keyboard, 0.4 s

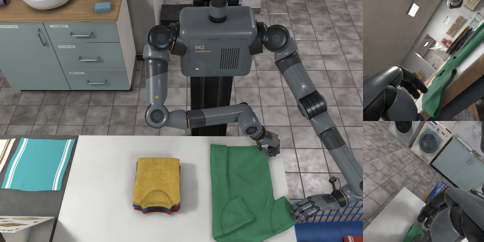R 320 1261 803, -5 100 0, 100 5 -2, 21, tips 17 28 123, 25 66 124, 6 65 125, -14 66 121. L 414 1276 511, -60 72 -35, 74 66 12, 60, tips 17 -8 124, 27 -85 125, 6 -85 125, -16 -85 121. Base. Camera 1284, -2 80 60, 100 3 0

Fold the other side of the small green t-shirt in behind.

R> f5 x1 L> a16 f7 s2
